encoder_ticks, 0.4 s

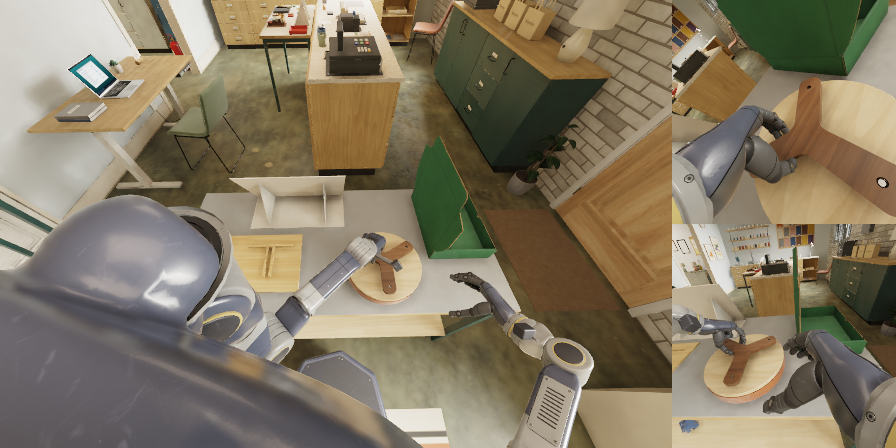R joints 80 10 -68 86 70 -70 -29, 465 -135 191, -10 70 -71, 95 28 14, 88, tips 15 -4 125, 21 98 125, 4 99 125, -12 99 122, -28 98 106. L joints -21 4 8 82 -12 -47 22, 515 122 90, 5 -5 -100, -100 -6 -4, 38, tips 15 -23 124, 23 -76 125, 6 -76 125, -10 -43 56, -20 -38 55. Torso joints 775. Base. Head 32 54. Camera 119 38 828, 49 31 -82, 53 -85 -1
2961,2163,1275,3022,2839,1248,1721,88,15,-4,125,21,98,125,4,99,125,-12,99,122,-28,98,106,1815,2094,2134,2984,1911,1514,2301,38,15,-23,124,23,-76,125,6,-76,125,-10,-43,56,-20,-38,55,775,0,0,2048,2411,2661

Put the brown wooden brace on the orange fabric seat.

2961,2163,1275,3022,2839,1248,1721,87,15,-5,125,21,98,125,4,98,125,-12,99,122,-28,100,105,1816,2096,2135,2959,1908,1538,2306,23,18,-57,111,22,-56,121,5,-58,119,-10,-43,56,-20,-38,55,775,0,0,2048,2410,2661
